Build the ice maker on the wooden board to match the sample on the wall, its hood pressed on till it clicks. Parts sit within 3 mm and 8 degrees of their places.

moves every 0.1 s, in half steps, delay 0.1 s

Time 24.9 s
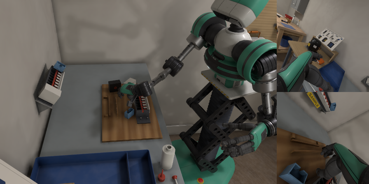C536 R494698508500591540419477553046t515516624i524578625m506577625r490540566l478539559e560666547 L581644389410532528533511594096t515512623i521394624m504394625r487393622l472396602e666686456

R517490444458504501500t500499500i500499500e506502498
R520496439452504503500t500498500r500500501l500500501e498502507
R517498444456504502500e495504510
R512508463470504501500e497504510
R506516481485502501500e499504509
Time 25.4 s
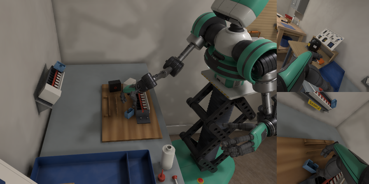C536 R499696493500600506421496561044t515518624i524576625m506576625r490540566l479539560e560666547 L581644389410532528533511594096t515512623i521394624m504394625r487393622l472396602e666686456

R502514493494500500500e497500508
R502508499e494498507
Re492496507
R498500501
hold
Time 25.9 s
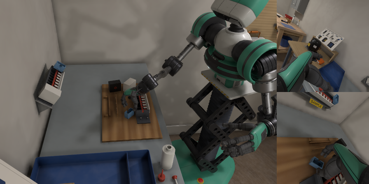C536 R500699490500600499421500562044t515517624i524576625m506576625r490540566l479539560e559666549 L581644389410532528533512594096t515512623i521394624m504394625r487393622l472396602e666686456

hold
hold
R500520500e494498507
R500538500502500499500e492496512
R501536502e493498509
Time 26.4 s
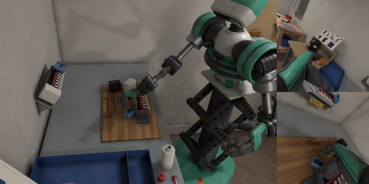C536 R499703490500600500421500562044t515517624i524576625m506576625r490540566l479539560e558666550 L581644389410532528533511594096t515512623i521394624m504394625r487393622l472396602e666686456

R499524503t500503500i500497500m500498500e494498507
R500514500t500505500i500495500m500495500
R500506500
Rt500504500i500495500m500495500
Rt500504500i500495500m500495500
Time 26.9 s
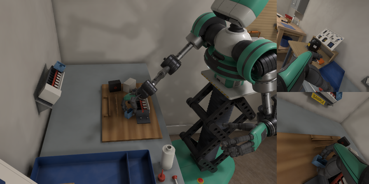C536 R499707490500600500421500562034t515522624i524571625m506571625r490540566l479539560e557666551 L581644389410532528533511594096t515512623i521394624m504394625r487393622l472396602e666686456

Rt500504500
R500498500t500504500i500495500m500495500
Rt500504500i500495500m500495500
Rt500505500i500495500
Rt500500499i500499500m500495500
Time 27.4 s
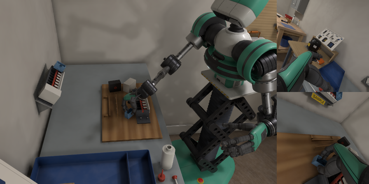C536 R499707490500600500421500562024t515526625i524565626m506565625r490540566l479539560e557666551 L581644389410532528533511594096t515512623i521394624m504394625r487393622l472396602e666686456

Rt501510497i499496498m500496498r500500499l500500499
R500498500t502521493i499491497m500492496r500500497l500500497
R500488500t503530489i498487495m500489494
R500470500500498500500t503528490r500500497l501500497
R502442506500494500500m499488495r500500497l501501498
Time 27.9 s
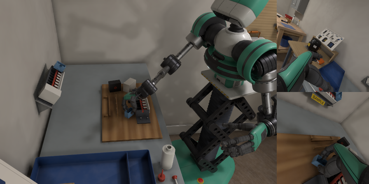C536 R499705490500600500421500561020t515528624i524564625m507564625r490540563l479539557e557665551 L581644389410532528533511594096t515512623i521394624m504394625r487393622l472396602e666686456

R504420509500486500500i498487496l501501498
R506420521500472500500r500500497l500501498
R508434531500458500500
R510462539500448500500t502526491r500500497l500500498e484508581
R511486541500444500500
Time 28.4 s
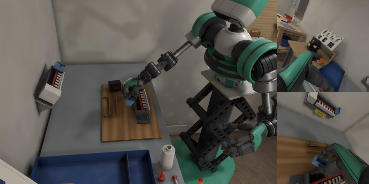C536 R501687496500600500408500539020t515529624i523564625m506564625r490540560l479540554e553665560 L581644389410532528533511594096t515512623i521394624m504394625r487393622l472396602e666686456

R511498541502442499500r500501497l500501498
R509500541502442499500
R509500541500444500500
R511500541499444498500r499501499l500501499
R511498541499442498500
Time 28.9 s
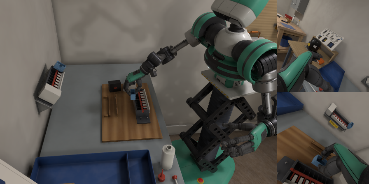C536 R504686507500600501401500486020t515529624i523564625m506564625r491541557l478541552e553667584 L581644389410532528533511594096t515512623i521394624m504394625r487393622l472396602e666686456

R511498541500442500500
R509498541500442500500r500502499e515476584
R509498541499444498500e515470578
R509498541499444498500e516470571
R509500541499442498500
